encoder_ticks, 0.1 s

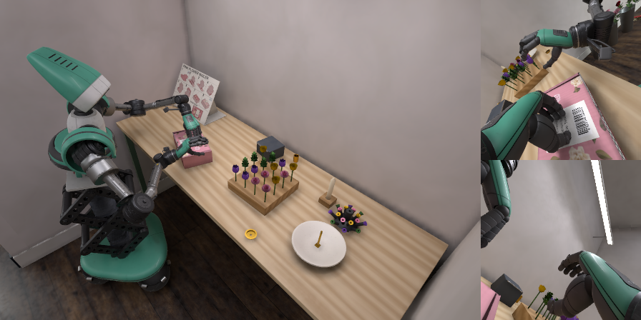R joints 45 52 -71 126 -59 -77 88, 535 -149 165, 93 -19 -33, 35 8 93, 60, tips 15 9 125, 21 84 126, 4 84 126, -13 85 121, -28 87 110. L joints 62 31 -46 94 80 -82 -32, 510 44 96, -3 0 -100, -17 99 0, 29, tips 15 -25 124, 21 -69 125, 4 -69 125, -12 -70 122, -28 -72 109. Torso joints 225. Base. Camera 271 -1274 1026, 29 71 -64, 92 -38 -1
2560,2639,1236,3481,1382,1173,3050,60,15,9,125,21,84,126,4,84,126,-13,85,121,-28,87,110,2755,2398,1520,3119,2958,1120,1686,29,15,-25,124,21,-69,125,4,-69,125,-12,-70,122,-28,-72,109,225,0,0,2048

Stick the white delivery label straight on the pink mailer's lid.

2560,2639,1236,3482,1381,1173,3050,60,15,8,124,21,84,126,4,84,126,-13,85,121,-28,87,110,2742,2425,1531,3195,2964,1108,1734,29,15,-25,124,21,-69,125,4,-69,126,-12,-70,122,-28,-72,109,225,0,0,2048
